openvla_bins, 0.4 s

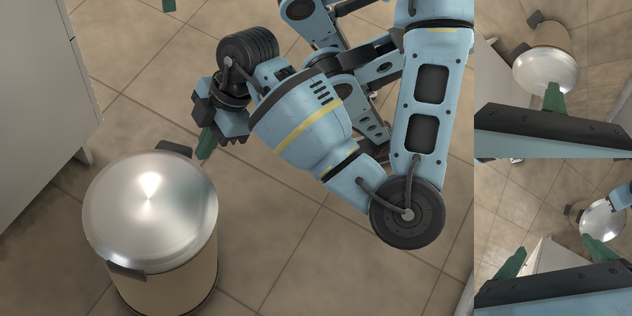R -120 -291 868, -3 50 86, 22 85 -49, 110. L -57 -12 912, -35 66 66, 47 74 -49, 0. Camera 1263, 3 -50 -86

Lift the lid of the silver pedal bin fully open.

128 128 128 128 128 128 255 119 101 195 106 82 124 0
